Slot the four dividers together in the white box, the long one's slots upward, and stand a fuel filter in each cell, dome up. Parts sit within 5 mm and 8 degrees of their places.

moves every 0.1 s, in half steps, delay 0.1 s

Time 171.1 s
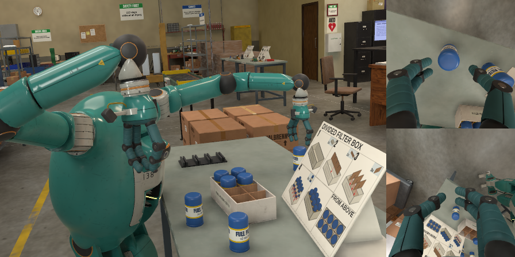C513 R472564448508599491428512569017t500482645i512516646m488516646e399535447 L603612645500600500540500408070t500544645i512457647m488457647e531552666

L496524506t500496500i500504500m500504500
L496532506t500495500i500505500m500505500
L497532503499500498500t500495500
L498532501t500495500i500505500m500505500
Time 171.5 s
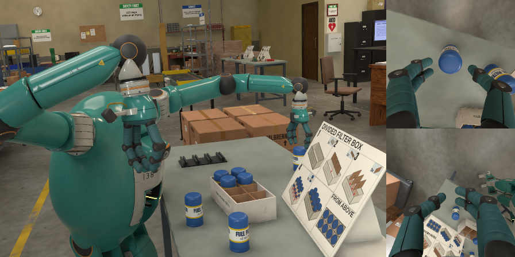C513 R472564448508599491428512569017t500482645i512516646m488516646e399535447 L602617646500600500540500408065t500542645i512459647m488459647e531553667

L500526500t500495500i500505500m500505500
L500516500t500495500i500505500m500505500
Lt500495500i500505500m500505500
Lt500495500i500505500m500505500
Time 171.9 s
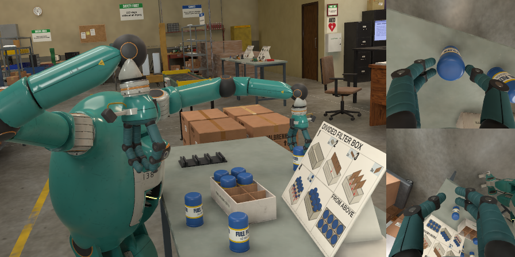C513 R472564448508599491428512569017t500482645i512516646m488516646e399535447 L602622646500600500540500408054t500536645i512464647m488465647e531555668

Lt500501500i500505500m500505500
Lt500501500i500505500m500505500
Lt500496499i500502499m500502499
Lt500487498i500505499m500505499
